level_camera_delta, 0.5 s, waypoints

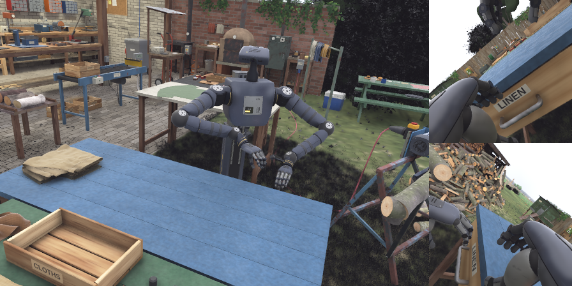R 301 734 1521, 31 90 -30, 66 -43 -62, 56, tips 15 11 125, 21 82 126, 4 83 125, -12 83 122, -27 85 109. L 427 851 1523, -22 82 -52, 32 57 76, 70, tips 15 -5 125, 21 -89 126, 4 -89 126, -12 -89 122, -27 -88 110. Base. Camera 1621, 3 38 93, 100 -9 0

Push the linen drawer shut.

R500500500500500500499t500499500i500500500m500500500r500500500l500500500 L534470535504500498501t500500500i500500500m500500500r500500500l499496499 B500500500
